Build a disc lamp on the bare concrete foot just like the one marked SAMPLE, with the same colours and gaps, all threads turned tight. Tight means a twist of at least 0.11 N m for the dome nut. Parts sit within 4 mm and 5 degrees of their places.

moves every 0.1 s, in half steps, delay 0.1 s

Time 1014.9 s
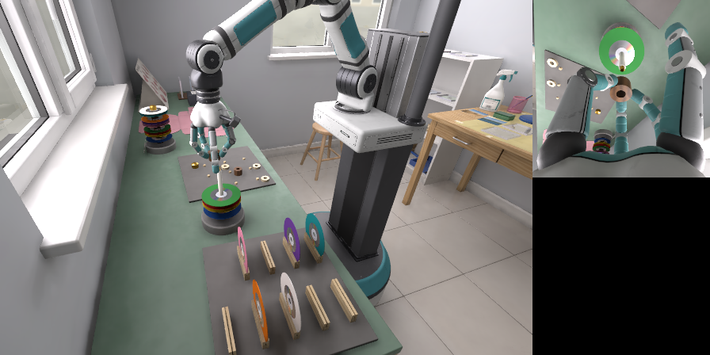C533 R461592420500600500401500511029t500478645i590471645m513518646r487519646l411471645e538488475

R522516480
R518522482
R509526493
R504528502
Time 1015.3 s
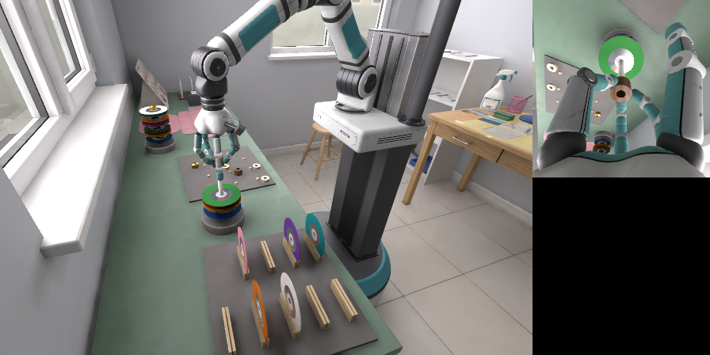C533 R464596417499600501401499511029t500478645i590471645m513518646r487519646l411471645e539489473

R502530502
R500546502
R500564502
R500576504
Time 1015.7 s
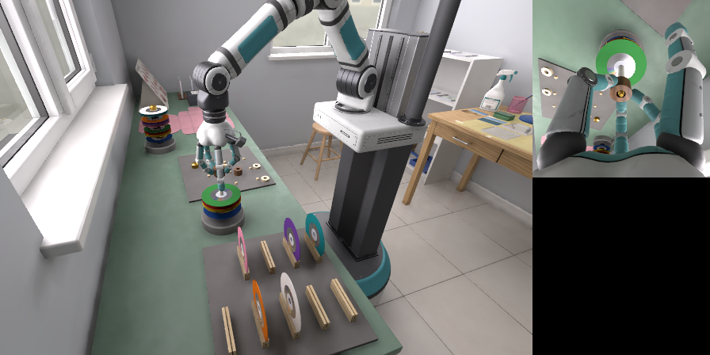C533 R465605416500600501401500511029t500478645i590471645m513518646r487519646l411471645e536491471

R500576504
R502558504
R502534502t500509496m497494497r503492496
R500514502t500507497m497495498r502493497
